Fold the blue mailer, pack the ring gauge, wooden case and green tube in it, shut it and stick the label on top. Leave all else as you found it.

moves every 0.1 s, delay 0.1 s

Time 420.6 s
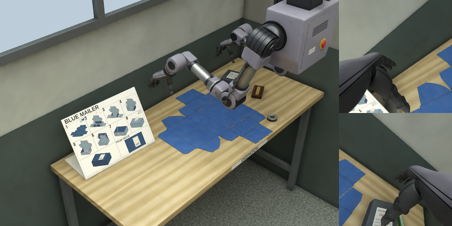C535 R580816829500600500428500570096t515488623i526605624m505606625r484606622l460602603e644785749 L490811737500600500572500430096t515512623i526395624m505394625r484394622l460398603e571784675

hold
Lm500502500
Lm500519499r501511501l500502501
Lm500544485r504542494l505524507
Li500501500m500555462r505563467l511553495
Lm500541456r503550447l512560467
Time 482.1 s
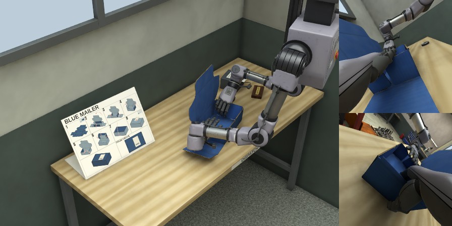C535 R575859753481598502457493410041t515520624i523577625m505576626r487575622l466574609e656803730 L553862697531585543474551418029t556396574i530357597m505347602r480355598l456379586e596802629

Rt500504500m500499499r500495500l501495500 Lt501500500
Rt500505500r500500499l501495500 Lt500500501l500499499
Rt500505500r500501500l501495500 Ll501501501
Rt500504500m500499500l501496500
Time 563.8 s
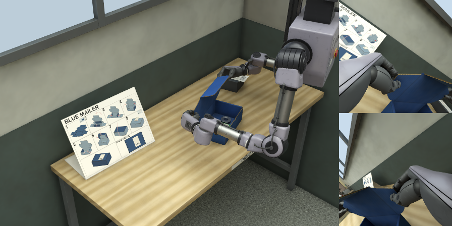C535 R569820773444528422418489556000t515538624i521551625m505551625r489551622l472549610e688798760 L528821696532529590593511464000t515461624i521448624m505448626r489448622l471451610e607798606

R508501494498515498500 L510501497500485498500m500507496
R512501491499518499500 L514501496500482498500
R511501491500519500500 L514501497500481499500
R510501490500517500500 L514501498500483500500
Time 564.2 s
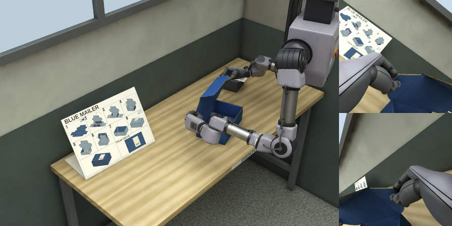C535 R571821772429528436431491572000t515538624i521551625m505551625r489551622l472549610e695800744 L531821695512529595598509484000t515461624i521448624m505448626r489448622l472452610e624800609

R510501488499513500500 L515501499500487500500
R509501487499508500500 L516501501500492500500
R508501485 L517501503
R506500484500498500500 L516500505501502500500
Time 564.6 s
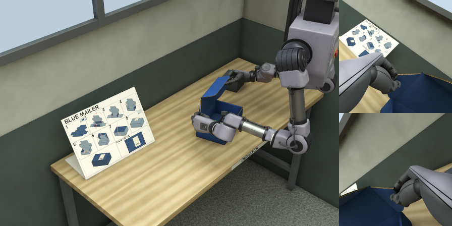C535 R575821767419528448444491582000t515538624i521551625m505551625r489550622l472549610e697799729 L537822694497529596600510500000t514461624i521448625m505448625r489449621l472452610e637799615

R504500484500496500500 L515500507501504500500
R502500489 L510500506500503500500t503482493i499509496r500501500
R500500495500498500500
hold
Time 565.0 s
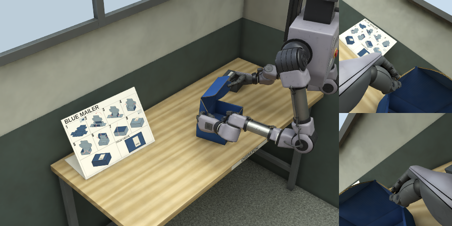C535 R577821763420528446442491581000t516537625i521552626m505551625r489548620l472549610e699799727 L541822696499528596599510498000t516463624i521448625m505449625r489452620l472452610e640799615

hold
hold
Rt500511497i500494498m500497499 L501500501t501490497i500505499m500503499
R500501497t499500500i500499500m500499500 L502500501t499500500i500501500m500501500
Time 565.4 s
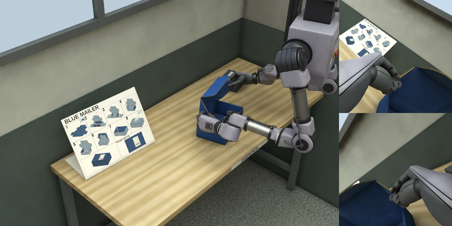C535 R577821763421528446442491581000t516536625i521552626m505551625r489548620l472549610e699799727 L541822695499528596599510498000t516463624i521447625m505448625r489452621l472452610e640799615

R501501494t500499500i500501500m500501500r500501500l500501500 L505500502t500501500i500499500m500499500r500499500l500499500
R502501491 L508500504500502499500
R502501487500496500500t500500499i500500499m500501499r500502500l500502500 L511501506500504499500t500500499i500499500m500498500r500498500l500498500
R501501484500493500500i500500499m500501499r500502500l500502500 L513501508500507500500r500498500l500498500
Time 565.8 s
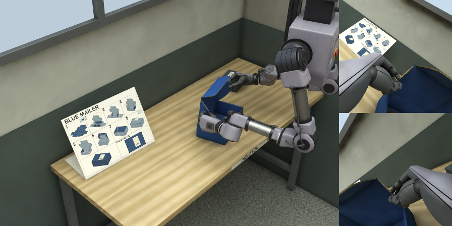C535 R578821761421528445441491580007t516533625i521555627m505553626r489548620l471549610e699798726 L544822696501529596599510497006t516466625i521445625m505446625r489451621l472451610e641798616

R499500483500490500500t500499499i500503499m500504499r499506500l499504500 L514500511500510500500t500502499i500496499m500495499r499494500l499496500
R498500482500488500500t500498498i501508498m500509499r499510500l497514501 L513500513500512500500t500503498i501492499m500488500r499490500l497486501
R495500483500486500500t499496498i501512498m500513500r499514501l497515501 L510500514500514500500t499505499i501489499m500488500r499486501l497484501
R494500485500485500500t499492498i501512497m500513501l497515500 L508500513500514500500t499510498i501488498m500488500r499484501l496483500
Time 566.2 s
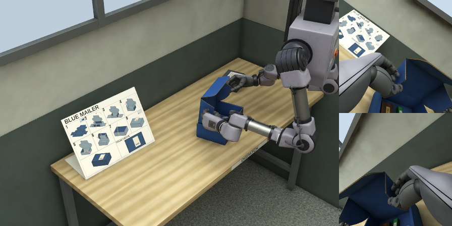C535 R578822752432528432428491569022t516527624i522566625m505562625r488559621l469562610e698799728 L550822701517528594598509480023t516473624i522434625m505436625r488440621l469439610e639799615

R494500488500487500500t499490500i501513498m500511501r499511501 L505500512500512500500t499511500i501486498m500489500r499489501
R496500492500489500500t500490501i501513498m500510501r499510501l498511499 L504500509500511500500t500510500i501485498m500489500r499489500l497488499
R504500506500490500500t500490501i501514499m500510500r499511500l498511500 L498500493500510500500t500510501i502484499m500489500r499489500l497488499
R512501521500490500500t500489501i501513499m500511500r499511500l498510500 L490501477500510500500t500509500i501486499m500490500r499488500
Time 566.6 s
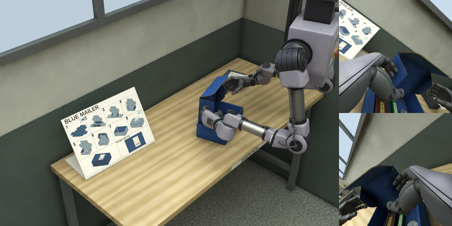C535 R577822750444527422418491556050t515515624i524583623m505576626r487572622l466576610e696800737 L552822702532528591593510464051t515486624i524416623m505422625r487425621l466423610e631800612

R511501534500490500500t500493500i501510500r499512500l498507500 L480501471500511500500t500505500i501490500r499491500l499495500
R502500542500489500500t500497500l499506499 L468499473500512500500i501494501l499497500
R485500545500486500500i500498502 L455500484500513500500i500504502l499497500
R472500540500485500500t500501500i499493503 L451501498500515500500i499508502
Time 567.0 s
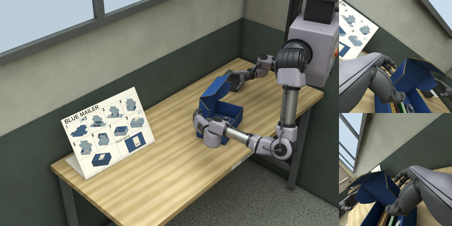C535 R580822764456528414410491543065t515508625i525593623m505584626r486584622l464584609e697796758 L542822692545528585586509451065t515491624i525406623m505416625r486416621l464417609e614796600

R467499522500484500500i499492502 L462499514500516500500i499509501
R469499502500485499500 L480498523500515500500i500505501
R480499495501491499500 L493500518499509500500
R491499496 L497500509
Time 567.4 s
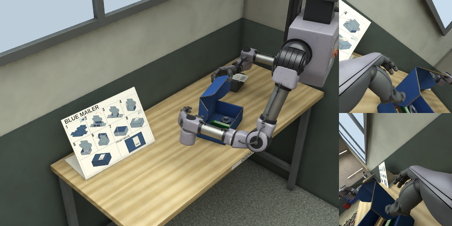C535 R567822771477527407403491522060t515509625i524584625m505584626r486584622l464585609e670797769 L529822699563528572573510433060t515491624i524415625m505416625r486416621l464415609e590797615

R499501498 L500501503
R500501499500500500500 L501500501500500500500
hold
hold
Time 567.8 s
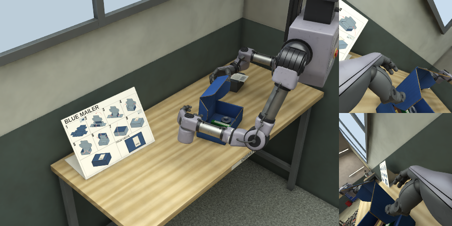C535 R566822770477528407403491521060t515509625i524584625m505584626r486584622l464585609e669797769 L529822700564528572573509432060t515491624i524416625m505416625r486416621l464415609e589797617

R501500490t500501500i500498500m500498500r500498500l501497500 L508501506t500498500i500502500m500502500r500502500l500502500
R502501481500502499500t500504500i500495500m500495500r500495500l501494500 L515501513t500494500i500505500m500505500r500505500l501505500
R501501479500505499500m500495500l501494500 L517501515499497499500l501505500
R499501481500508500500t500504500i500495500m500495500r500495500l501494500 L515500514499493499500t500495500i500505500m500505500r500505500l501505500
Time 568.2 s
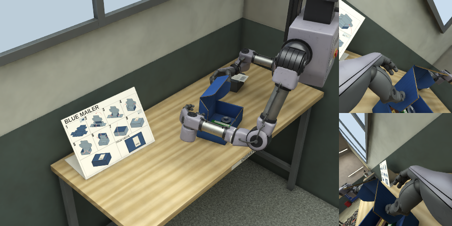C535 R566822764474528408403492525053t515512625i524580625m505580626r486580622l465580609e672799763 L534822704562528573574509433052t514487624i524420625m505420625r486420621l465420609e594799619

R497500484500510500500t500504500i500495500m500494500r500495500l501494500 L512501511500490500500t501496500i500505500m500505500r500505500l501505500
R498500487500511500500t500504500i500495500m500494500r500495500l501494500 L509501509500488500500t501496500i500505500m500505500r500505500l501505500
R500500490499512498500t500504500i500495500m500494500r500495500l501494500 L509501506499488499500t500496500i500505500m500505500r500505500l501505500
R503501492498512497500t500505500i500495500m500494500r500495500l501494500 L509501504499488497500t500496500i500505500m500505500r500505500l501505500
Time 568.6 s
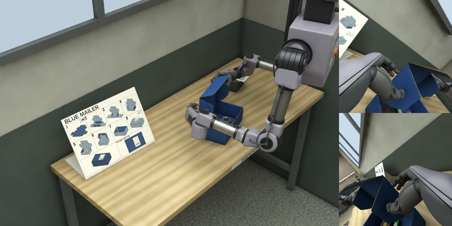C535 R565822759460528413408493539044t515515625i523575625m505573626r487574622l467572609e678802753 L538822708550529582584508446042t515482624i523425625m505425625r487425622l466426609e607802619

R499501490498508498500t500505500i500495500m500494500r500495500l501495500 L507501506499492498500t500497500i500505500m500505500r500505500l501505500
R494500488t501505500i500495500m500499500r500495500l501495500 L505500511500497499500t501496500i500505500m500505500r500505500l501505500
R490499490t501506500i500495500r500498500l501496500 L502499513i500505500m500505500r500505500l501505500
R492500491t501507500i500495500r500500499l501496500 L502499512t501500500i500505500m500505500r500505500l501505500
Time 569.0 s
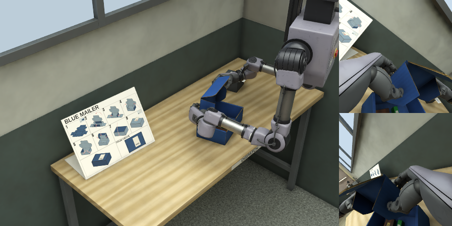C535 R563822755455527415411495546035t514519625i522569625m505570626r487569622l468566609e678803745 L540823712545528585588505452032t514479624i522431625m505431625r487432622l468432609e613803623

R494501492t501506499i500498500m500497499r500499500l500499500 L503500510i499505500m500505500r500505500l501505500
R494500494t501507498i500498499m500496499r500499500 L501500509t501495500i500502500m500500499r500505500
R493500495500500500500t501508498i500497499m500494499r500499500 L500500508t501491499i500502499m500499500r500503500
R493500496r500499500 L500500507t501488499i500503499m500501500r500501500l500502500
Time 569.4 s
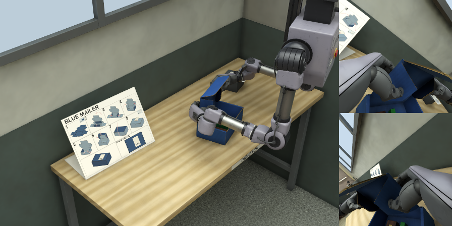C535 R561822752455527415411495546025t515526623i522566625m505567625r487569622l468565609e675804742 L540822715545528585588506452027t515477624i522435625m505434625r488436622l469437609e614803628

R495500498i500497500 L499500505i500505499m500503500r500502499l500502500
R496500499i500497500 L498500504t501493499i500506499m500504499r500503499l501502500
R496500499t500504500i500497500m500498500r500499500 L498500503t501493498i499507498m500504499r500501500l501503500
R497500499t500505499i500496499 L499500503t501492498i499507498m500504499l501503500
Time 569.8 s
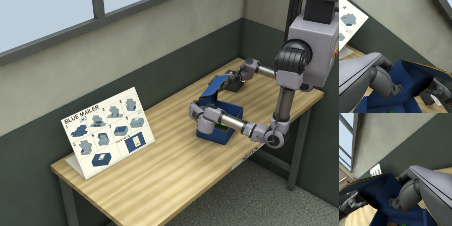C535 R559822752455527415411495546020t515529623i522563625m505564625r487568622l468565609e673804741 L540822717545528585588505452017t515470623i522439624m505438624r488439621l469439609e613804629

R497500500t501507499i500496499m500497500r500499500 L499500502t501491498r500501500
Rt501508498i500496499m500497499r500498500 L499500501t500491498i500506499m500502500l500502500
Rt501509498i500496499m500497499 L499500501t500491498i499507499m500503500
Rt501509498i500496499m500497499 Lt500491497i499508498r500501500l500502500
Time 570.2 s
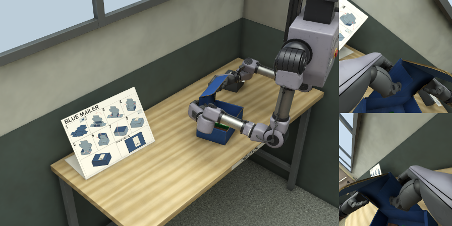C535 R558822752455527415411495546012t515533622i522560624m505560624r488566622l468565609e672804741 L539822718545528585588505452008t515465622i521442624m505441624r488439621l470442609e613804630

R500500500t501509498i500495499r500498499 Lt500493498m500503499l501502500
Rt501505499i500497500 Lt500497500i500505499m500502500l501503500
Rt500504499i500496499m500498500r500499500 Lt500496500i500505499
Rt500504499 Lt501492498i500506498m500502500r500501500
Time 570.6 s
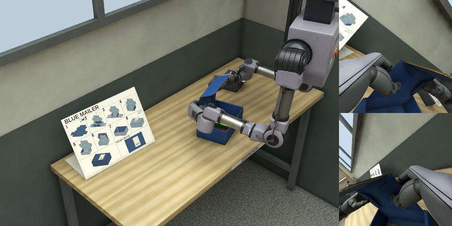C535 R558822752455527415411495546007t515537622i521558624m505559624r488564621l468565609e672804741 L539822718545528585588505452005t515464623i521444624m505443624r488440621l470445609e613804630

Rt500503499i500497499 Lt501493497i500505498
R502500502t500501500i500499500m500501500 L500500498t500498499i500501500m500500499
R504500504t500499500i500501500r500500499 L500500495t500501500i500499500m500499500r500499500l500499500
R507500507501500501500i500501500m500502500r500501499l500501500 L499501491500500501500i500499500m500499500r500498500
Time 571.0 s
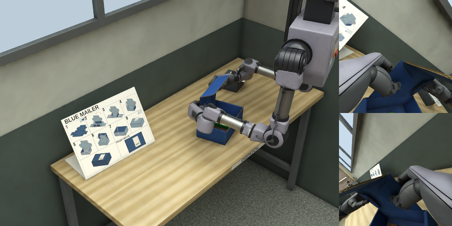C535 R559822753455527415411495546008t515535623i521558624m505559624r488564621l468565609e673804742 L539822717545528585588505452007t515465623i521443625m505443624r488441621l470444610e613804629

R508500508501499502500i500501500r500502500l500502500 L498500488501501502500t500501500i500499499m500499500r500498500l500499500
R509500510502498504500t501501500i500501500m500501500r500502500 L497500485502501504500m500499500r500498500l500499500
R510500512503498507500t501499500i500503500m500503500r500504500l499504500 L496500484504502507500t500502499i500498499m500497499r500496500l500498500
R511501513505497510500t501493500i501508500m500509500r499507500l499506500 L496501484505503510500t500507500i501492500m500491500r499493500l499495499
